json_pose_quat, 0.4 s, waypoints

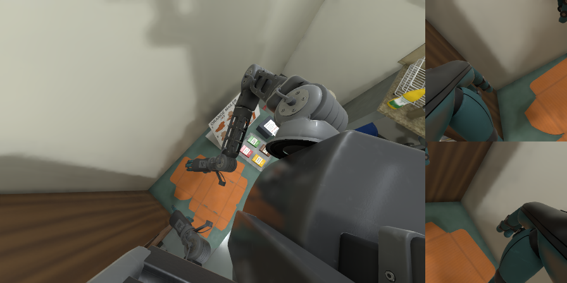R 280 -113 1035, 12 4 -99, 96 24 13, 96, tips 15 -12 123, 21 106 124, 4 106 125, -13 107 122. L 278 112 1033, 12 -4 -99, -96 24 -12, 72, tips 15 12 123, 15 -105 124, 6 -44 74, -10 -40 66. Base. Head -70 72. Camera 178 -49 1807, 11 -30 -95, -94 -34 0
{"right": {"position": [0.280, -0.113, 1.035], "rotation": [0.034, 0.614, 0.787, 0.054], "gripper": 0.096, "thumb": [0.015, -0.012, 0.123], "index": [0.021, 0.106, 0.124], "middle": [0.004, 0.106, 0.125], "ring": [-0.013, 0.107, 0.122]}, "left": {"position": [0.278, 0.112, 1.033], "rotation": [0.034, -0.613, 0.788, -0.051], "gripper": 0.072, "thumb": [0.015, 0.012, 0.123], "index": [0.015, -0.105, 0.124], "middle": [0.006, -0.044, 0.074], "ring": [-0.010, -0.040, 0.066]}, "base": [0.000, 0.000, 0.000], "head": [-1.226, 1.251]}

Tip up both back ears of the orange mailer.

{"right": {"rotation": [0.034, 0.613, 0.788, 0.054], "gripper": 0.085, "index": [0.017, 0.106, 0.124], "middle": [0.004, 0.065, 0.112], "ring": [-0.012, 0.074, 0.117]}, "left": {"position": [0.278, 0.111, 1.033], "index": [0.015, -0.106, 0.124], "middle": [0.007, -0.044, 0.075], "ring": [-0.010, -0.040, 0.067]}, "head": [-1.226, 1.258]}
